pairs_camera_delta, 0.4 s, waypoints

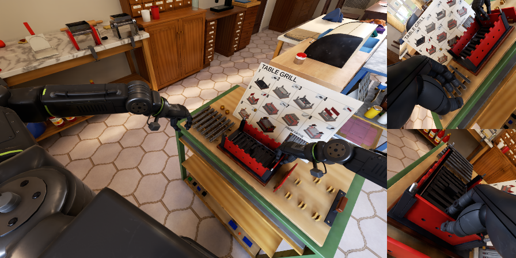R 338 122 612, -5 64 77, -61 -63 48, 2, tips 13 31 105, 21 45 107, 5 46 106, -8 36 47, -18 35 43. L -38 -4 568, 9 62 78, -89 40 -21, 16, tips 13 -25 104, 20 -53 105, 5 -54 105, -8 -34 55, -18 -33 50. Base. Head 29 49. Camera 640, 0 -66 -75

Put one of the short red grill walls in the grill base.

R: position x=+0 y=+0 z=+1 grip=+14 thumb thumb_x=+0 thumb_y=-8 thumb_z=-1 index index_x=+0 index_y=+12 index_z=+0 middle middle_x=+0 middle_y=+9 middle_z=+0 ring ring_x=+0 ring_y=-1 ring_z=+3 little little_x=+0 little_y=-1 little_z=+2 | L: position x=+0 y=+0 z=+0 grip=+1 thumb thumb_x=+0 thumb_y=-1 thumb_z=+1 little little_x=+0 little_y=+0 little_z=+0 | base forward=+0 left=+0 turn_left=+0.0
